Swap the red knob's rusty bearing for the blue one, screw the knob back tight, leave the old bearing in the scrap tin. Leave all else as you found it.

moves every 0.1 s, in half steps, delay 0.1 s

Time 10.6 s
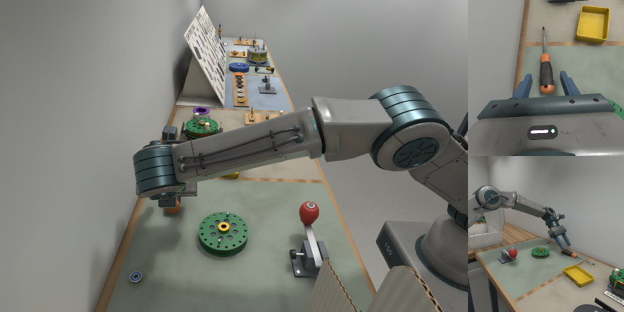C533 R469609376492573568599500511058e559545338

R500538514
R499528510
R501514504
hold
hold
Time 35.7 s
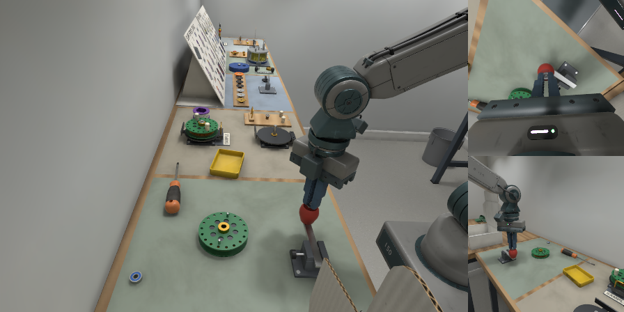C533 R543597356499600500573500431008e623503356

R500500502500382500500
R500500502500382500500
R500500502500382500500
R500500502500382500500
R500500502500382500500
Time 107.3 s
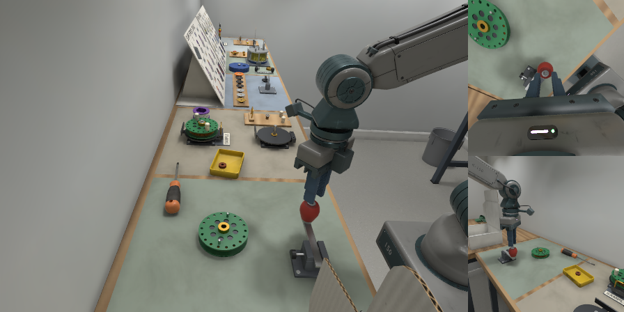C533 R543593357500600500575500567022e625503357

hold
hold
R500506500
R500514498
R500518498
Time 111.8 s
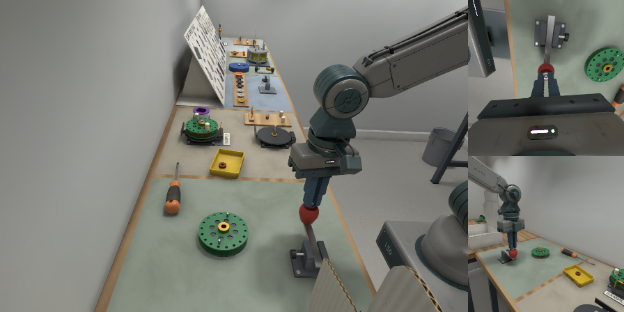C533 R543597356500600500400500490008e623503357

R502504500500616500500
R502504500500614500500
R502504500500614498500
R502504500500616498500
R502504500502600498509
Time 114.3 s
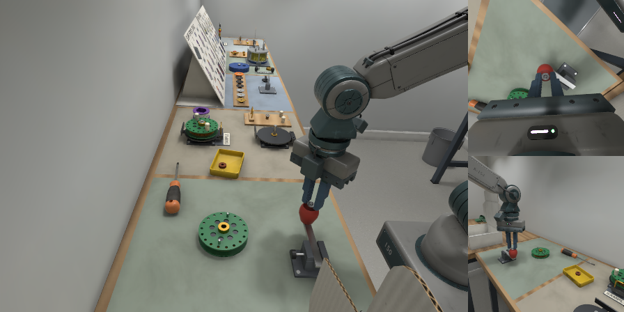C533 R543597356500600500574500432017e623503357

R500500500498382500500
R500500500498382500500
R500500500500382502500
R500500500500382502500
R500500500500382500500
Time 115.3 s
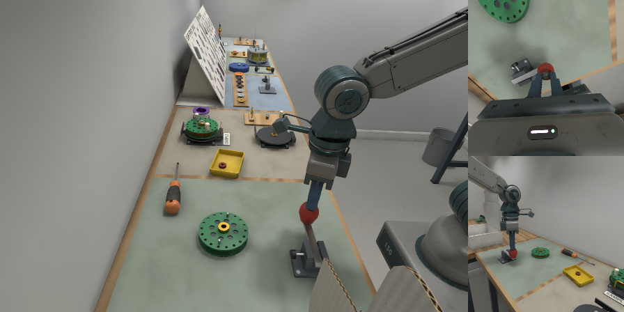C533 R543597356500600500525500597017e623503357

hold
hold
R500500500500546500490
R500500500500592500500
R500500500502616500500
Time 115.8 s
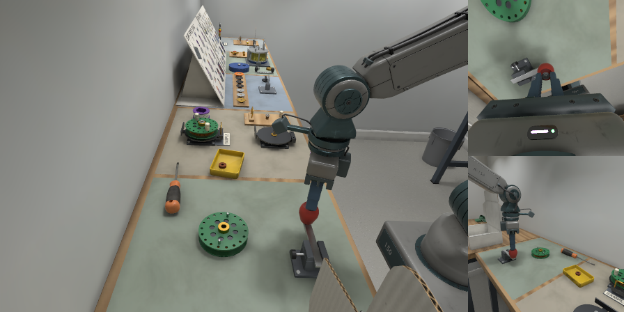C533 R543597356500600500542500591017e623503357

R500500502502618500500
R500500502502618500500
R500500502500618500500
R500500502500618500497
R500500502502618500500
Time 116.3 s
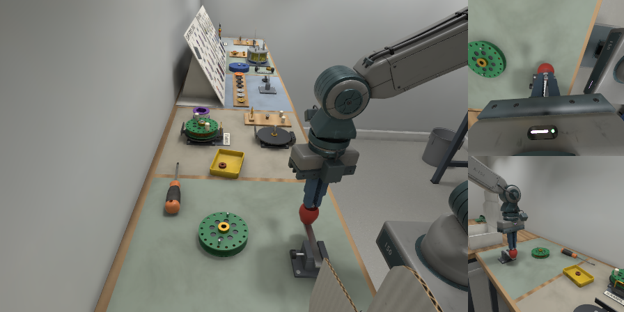C533 R543597356500600500599500511008e623503357

R500500502502618500500
R503500504502618498500
R503500504500618500500
R502500502502618500500
R502500502502618500500
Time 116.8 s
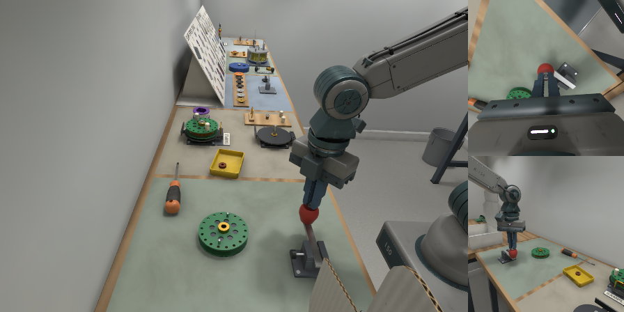C533 R542597356499600500560500420008e623503357

R502500502500618498500
R502500502500618498500
R504500501502618498500
R504500501502618498500
R504500501502618500500
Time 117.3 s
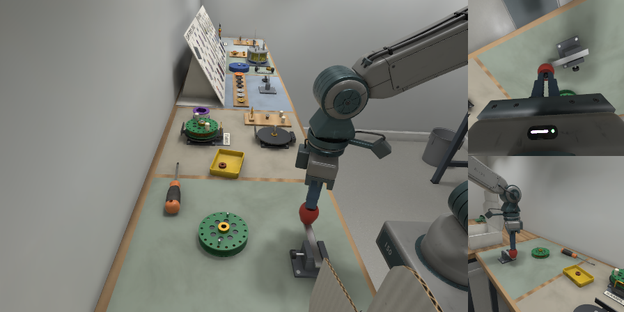C533 R542597356500600500462500408008e623503357

R504500501500618500500
R502500500500618498500
R502500500500618498500
R502500500502618498500
R502500500502618500500
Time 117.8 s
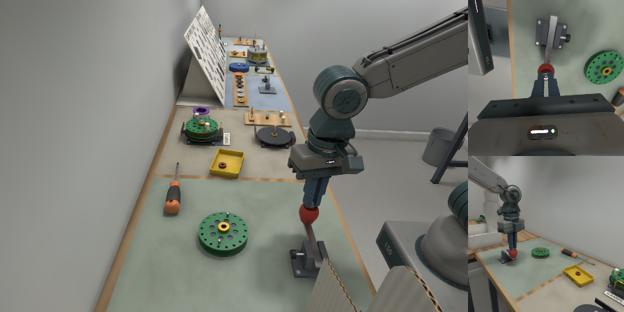C533 R543597357500600500401500486008e623503357

R502500500500618500500
R502500500500618500500
R500500500500618498500
R500500500502618498500
R500500500502604500509
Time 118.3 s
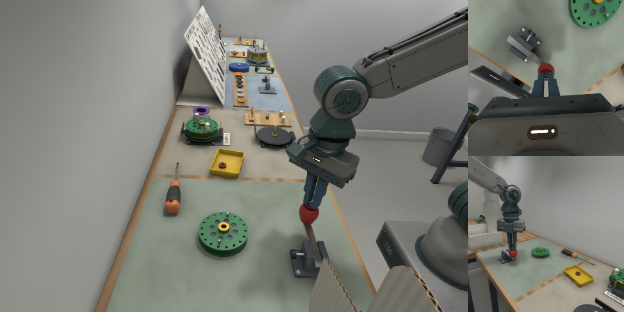C533 R543597356500600499437501578008e623503356

R500500500500528500500
R500500500498442500500
R500500500500392500500
R500500500500382500500
R500500500500382500500
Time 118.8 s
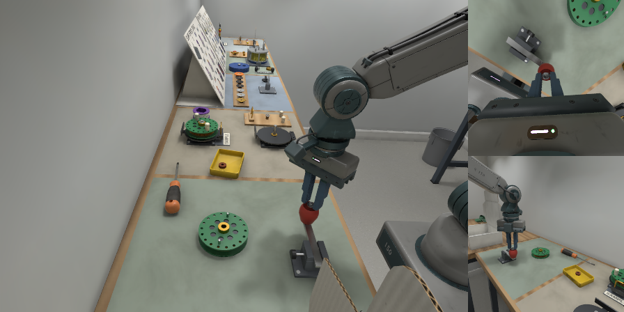C533 R543598356500600500424500565017e623503356

R500500500498382500500
R500500500498382500500
R500500500498382500500
R500500500500382500500
R500500500500382500500
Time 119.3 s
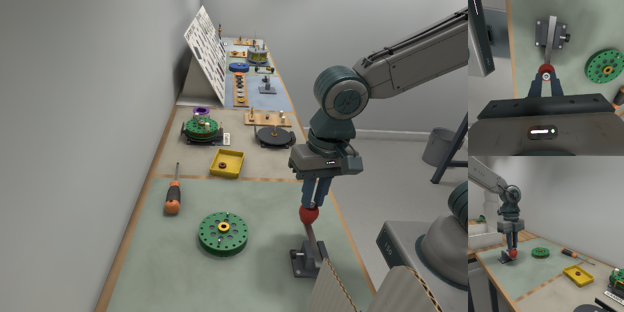C533 R543598356500600500405500468017e623503356

R500500500500382500500
R500500500498382500500
R500500500498382500500
R500500500500382500500
R500500500500382500500
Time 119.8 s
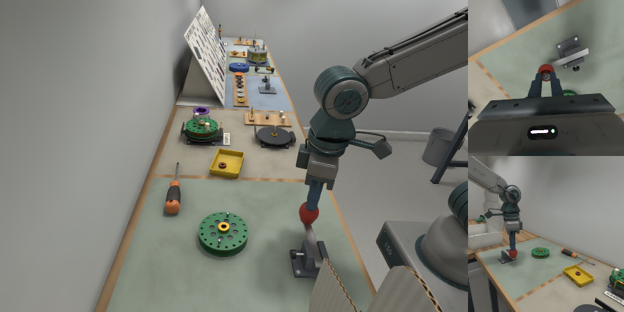C533 R543598356500600500479500402017e623503357

R500500500500382500500
R500500502500382500500
R500500502500382500500
R500500500498382500500
R500500500498382500500
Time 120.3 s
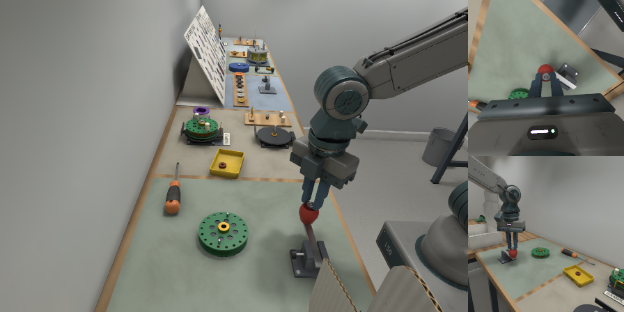C533 R543598357500600500573500432017e623503357

R500500500500382500500
R500500498500382500500
R500500498500382500500
R500500500498382500500
R500500502498382500500
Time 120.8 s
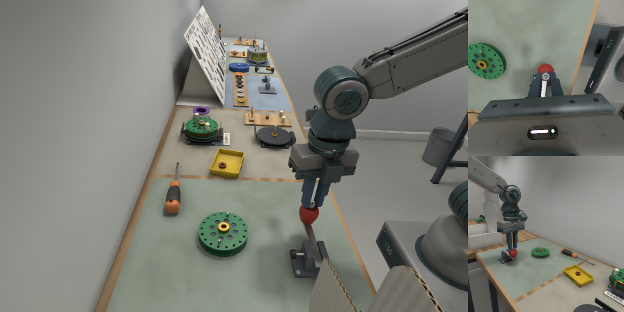C533 R543598356500600500596500529017e623503357

R500500500498382500500
R500500500500382500500
R500500500500390500500
R500500500500428500500
hold
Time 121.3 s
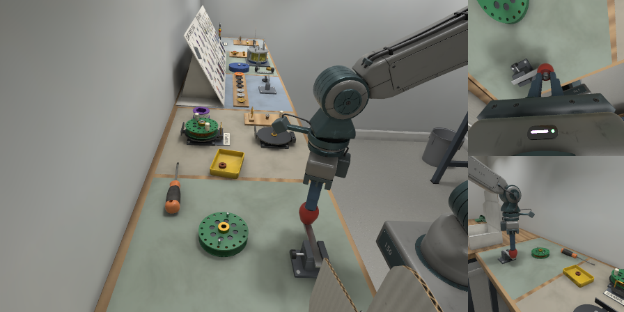C533 R543598356500600500529500596017e623503357

hold
hold
R500500500500546500490
R500500500500592500500
R500500500500616500500
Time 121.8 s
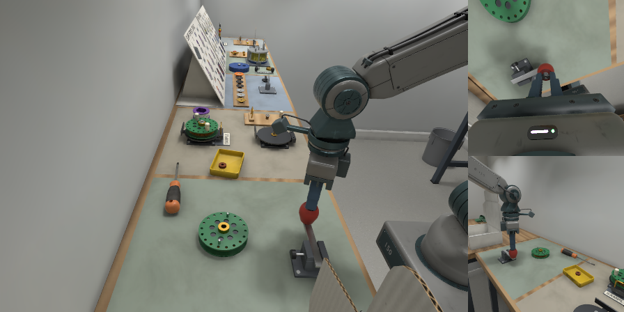C533 R543598356500600500542500591008e623503357

R500500502502618500500
R500500502502618500500
R500500502502618500497
R500500502500618500504
R500500502502618500500
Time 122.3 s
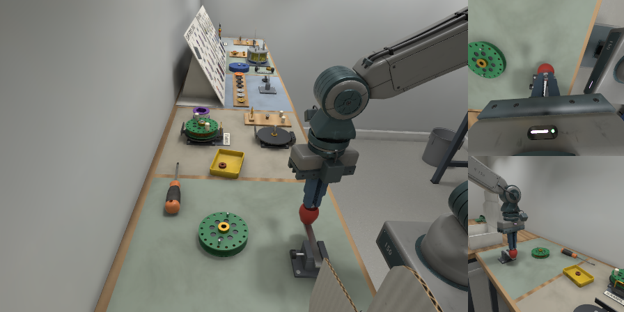C533 R543598356500600500599500510008e623503357

R500500502502618500500
R500500502502618500500
R502500502500618500500
R502500502500618500500
R502500502502618498500
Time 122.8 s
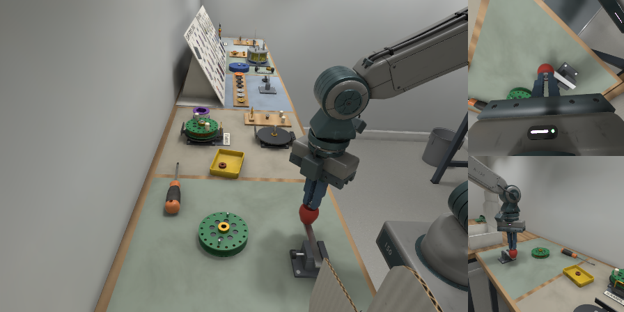C533 R543598356499600500560500420008e623503357

R502500502502618498500
R502500502502618498500
R502500502502618500500
R502500502502618500500
R502500502500618500500
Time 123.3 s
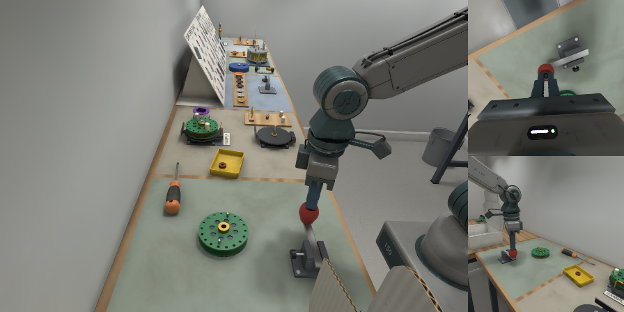C533 R543598356500600500461500408008e623503356

R502500502500618500500
R502500502502618498500
R502500502502618498500
R502500500500618500500
R502500500500618500500
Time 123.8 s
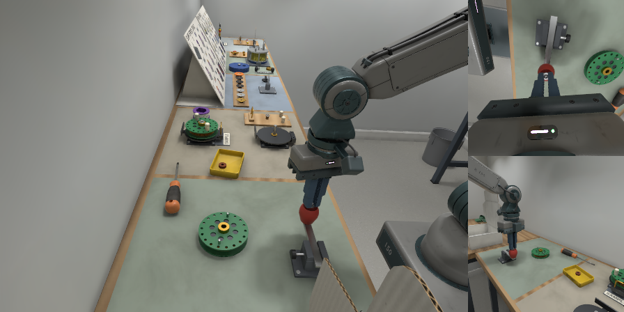C533 R543598356500600500401500486008e623503356

R502500500502618498500
R500500500502618498500
R500500502502618500500
R500500502500618500500
R500500502500602500510
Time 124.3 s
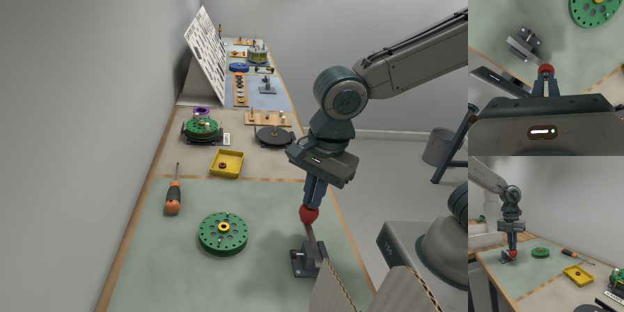C533 R543598356500600500438500578008e623503356

R500500502500526500509
R500500502502442500500
R500500500500394500500
R500500498500382500500
R500500500498382500500
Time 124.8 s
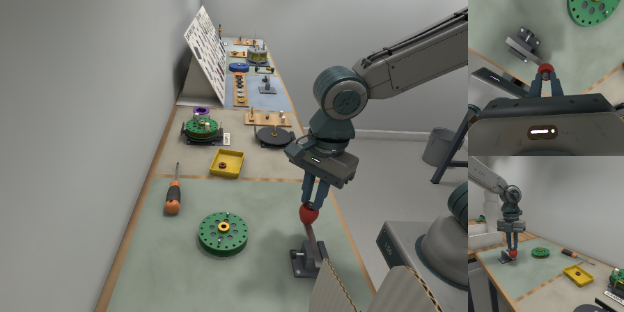C533 R543598356500600500425500566017e623503356

R500500500498382500500
R500500500498382500500
R500500500500382500500
R500500500500382500500
R500500500498382500500
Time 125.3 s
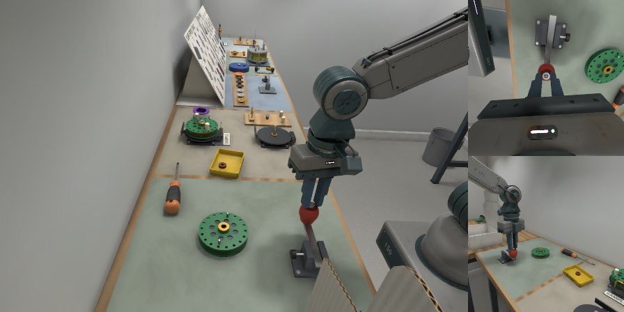C533 R543598357500600500405500468017e623503356

R500500500498382500500
R502500500500382500500
R500500500500382500500
R500500500500382500500
R500500500498382500500
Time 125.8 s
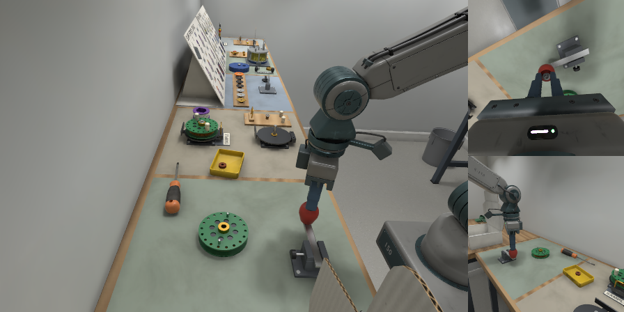C533 R543598356500600500479500402017e623503356

R500500500498382500500
R500500500500382500500
R500500500500382500500
R500500500500382500500
R500500500498382500500
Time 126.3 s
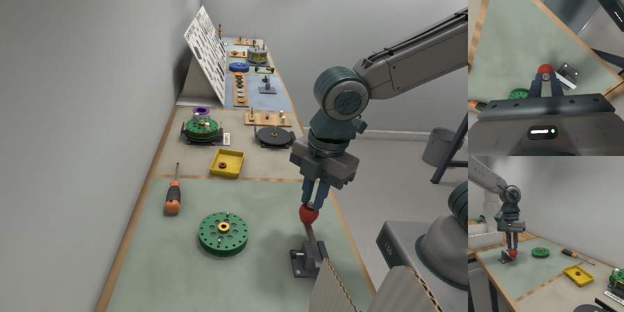C533 R543598356500600500573500432017e623503356

R500500500498382500500
R500500500500382500500
R500500500500382500500
R500500500500382500500
R500500500498382500500
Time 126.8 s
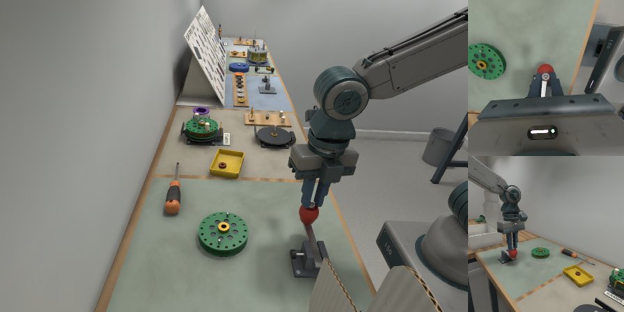C533 R543598356500600500596500528017e623503357

R500500500498382500500
R500500500498382500500
R500500500500390500500
R500500500500428500500
hold
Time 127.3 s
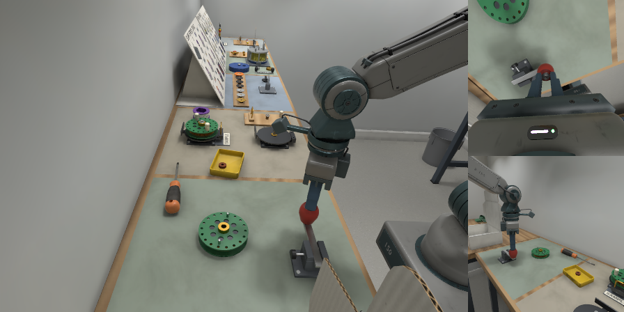C533 R543598356500600500529500596017e623503357

hold
hold
R500500500500546500490
R500500500500592500500
R500500500500616500500
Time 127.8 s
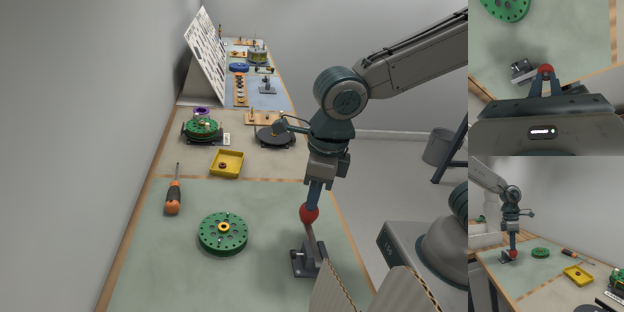C533 R543598356500600500542500591008e623503357

R500500502502618500500
R500500502502618500500
R500500502502618500497
R500500502502618500500
R500500502502618500500
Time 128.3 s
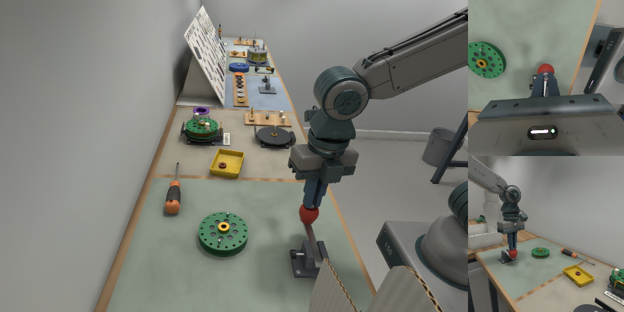C533 R543598356500600500599500510008e623503357

R500500502500618500500
R500500502500618500500
R500500502502618500500
R500500502502618498500
R500500502502618500500
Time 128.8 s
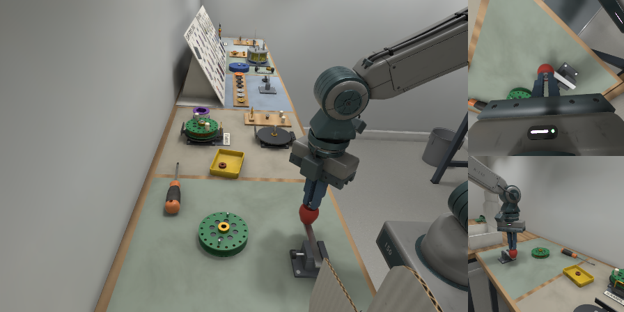C533 R543598356500600500559500420008e623503356

R500500502502618500500
R500500502502618500500
R500500502500618500500
R502500502500618500500
R502500502502618500500
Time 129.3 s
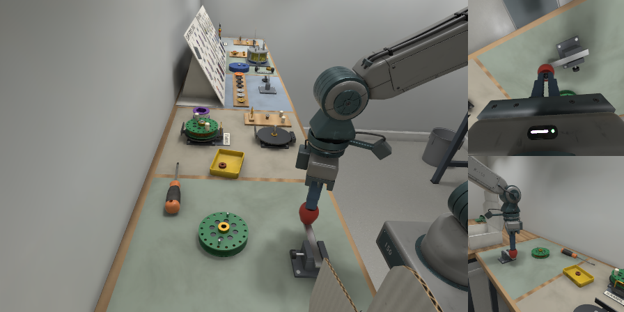C533 R543598356500600500461500408008e623503356

R502500502502618498500
R502500502500618498500
R500500502500618500500
R500500502502618500500
R500500502502618500500
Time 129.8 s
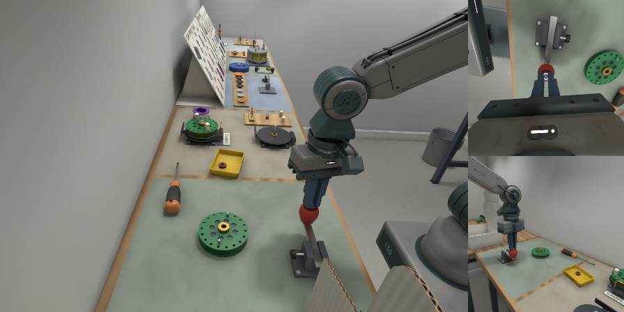C533 R543598356500600500401500486008e623503356

R500500502502618498500
R500500502502618500500
R500500502502618500500
R500500502500618500500
R500500502500604500509
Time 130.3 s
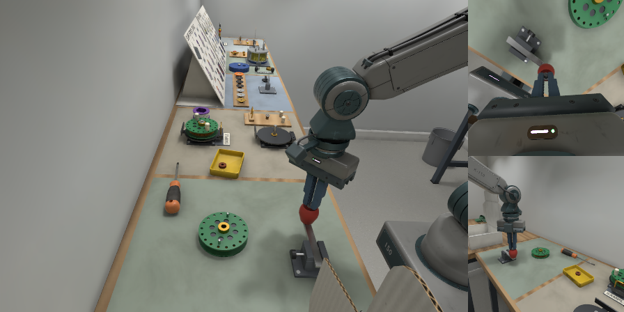C533 R543598356500600500438500578008e623503356

R500500502500526500500
R500500502500442500500
R500500500500392500500
R500500498500382500500
R500500500500382500500
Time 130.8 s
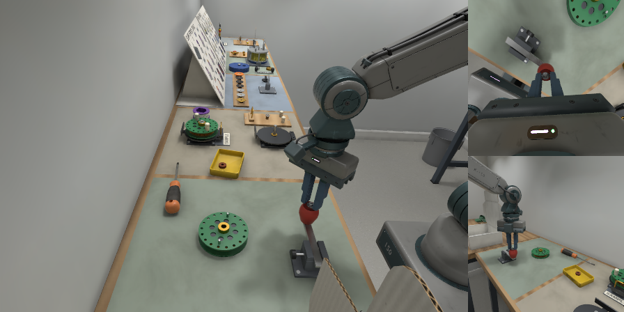C533 R543598357500600500424500566017e623503356

R500500500500382500500
R500500500498382500500
R500500500498382500500
R500500500500382500500
R500500500500382500500
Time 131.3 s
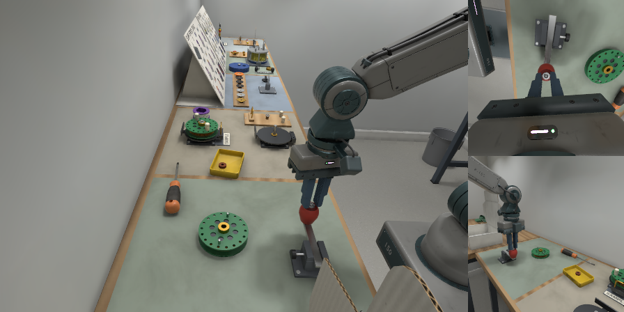C533 R543598357500600500405500469017e623503356

R502500500500382500500
R500500500498382500500
R500500500498382500500
R500500500500382500500
R500500500500382500500
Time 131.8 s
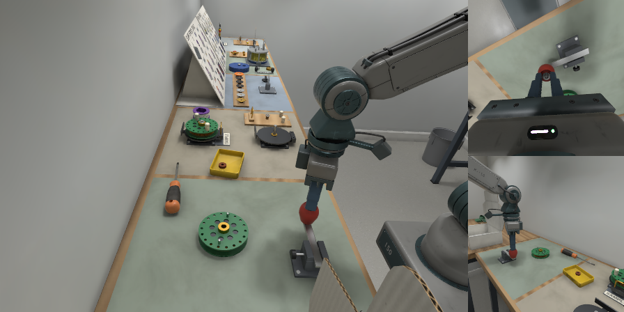C533 R543598357500600500479500402017e623503356

R500500500500382500500
R500500500500382500500
R500500500500382500500
R502500500500382500500
R500500500498382500500
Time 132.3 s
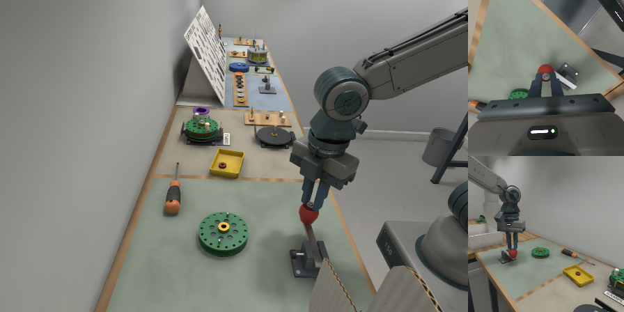C533 R543598356500600500573500432017e623503356

R500500500498382500500
R500500500500382500500
R500500500500382500500
R500500500500382500500
R500500500498382500500
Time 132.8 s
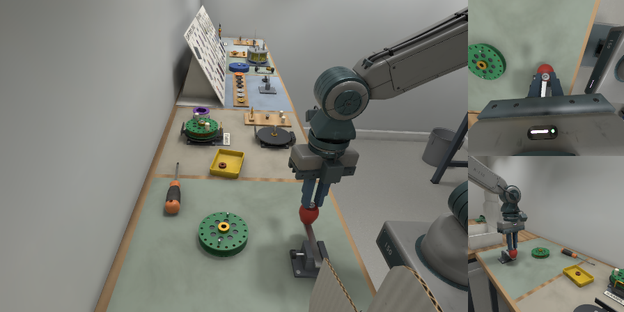C533 R543598356500600500596500528017e623503357

R500500500498382500500
R500500500498384500500
R500500500500390500500
R500500500500428500500
R500500500500470500500
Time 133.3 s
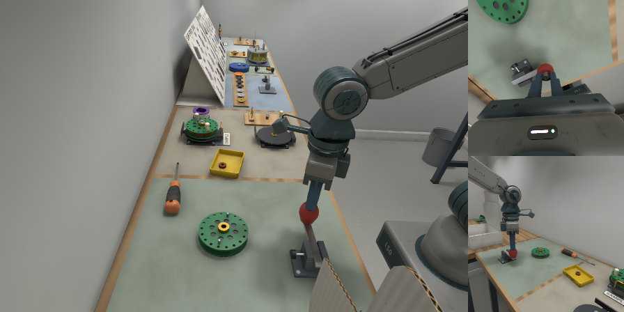C533 R543598356500600500529500596017e623503357

hold
hold
R500500500500546500490
R500500500500592500500
R500500500502616500500
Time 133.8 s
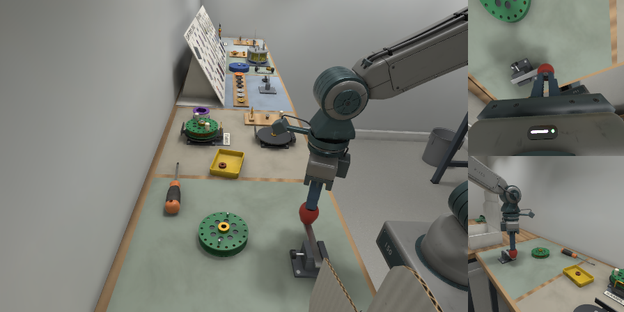C533 R543598356500600500542500591008e623503357

R500500502502618500500
R500500502502618500497
R500500502500616500500
R500500502500616500500
R500500502502618500500
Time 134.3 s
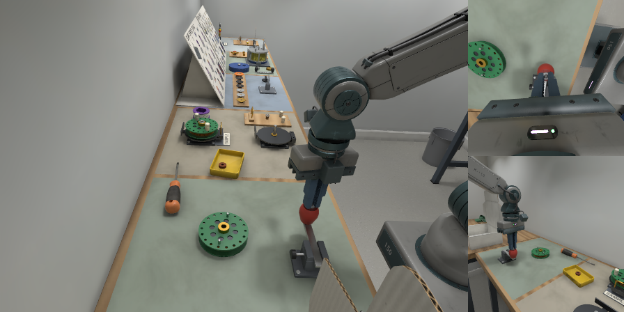C533 R543598356500600499599500511008e623503357

R500500502502618500500
R500500502502616500500
R500500502500616500500
R500500502500618498500
R502500502502618498500
